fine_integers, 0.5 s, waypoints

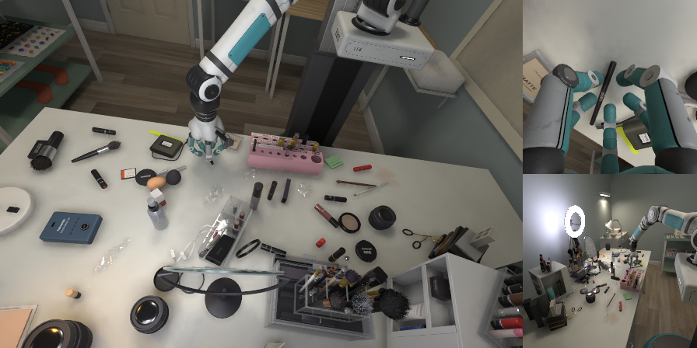R 492 -512 45, 0 0 -100, -5 -100 0, 36, tips 0 -26 147, 25 -8 146, 15 21 147, -15 21 147, -25 -8 147. Base. Camera 1022 -392 661, -60 8 -80, -5 99 14
49243,-51205,4451,31402,-777,-33,3644,0,-2624,14674,2507,-815,14639,1501,2143,14678,-1540,2126,14656,-2481,-802,14672,0,0,0

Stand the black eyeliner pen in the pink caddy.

49085,-51498,1051,31411,-641,-48,3675,0,-2646,14682,2496,-791,14722,1513,2177,14691,-1604,2106,14683,-2513,-819,14686,2,4,0
